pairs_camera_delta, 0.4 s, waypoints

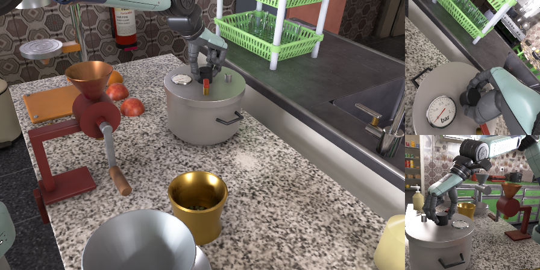R 5 -158 922, -2 82 57, 73 -38 57, 30, tips 16 25 124, 25 69 125, 5 71 125, -10 42 56, -22 42 51. Camera 1365, 2 -82 -58

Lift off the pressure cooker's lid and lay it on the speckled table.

position x=+37 y=+7 z=-61 rotation rx=-0.1 ry=+1.3 rz=+0.9 grip=-15 thumb thumb_x=+3 thumb_y=+38 thumb_z=-16 index index_x=-4 index_y=-21 index_z=-7 middle middle_x=+0 middle_y=-18 middle_z=-7 ring ring_x=+0 ring_y=+1 ring_z=+0 little little_x=+0 little_y=+0 little_z=+0
